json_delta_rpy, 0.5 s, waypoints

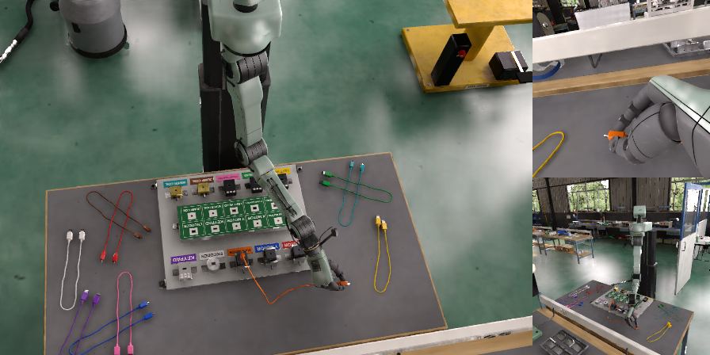R 618 318 842, 17 67 -72, 97 -25 0, 1, tips 20 42 148, 22 71 150, 8 54 76, -13 51 69. Base. Camera 1189 -189 2754, -47 13 -87, 13 99 8

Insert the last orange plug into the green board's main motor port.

{"arm": {"position": {"x": 0.4, "y": -0.2, "z": 117.7}, "rotation": {"roll": 0.0, "pitch": 0.0, "yaw": 0.1}, "grip": 0.00, "thumb": {"thumb_x": 2.2, "thumb_y": 11.5, "thumb_z": -2.9}, "index": {"index_x": 1.7, "index_y": -10.8, "index_z": -3.0}, "middle": {"middle_x": 0.0, "middle_y": 0.1, "middle_z": -0.5}, "ring": {"ring_x": -0.5, "ring_y": 0.7, "ring_z": -1.0}}, "base": {"forward": 0.0, "left": 0.0, "turn_left": -0.1}}
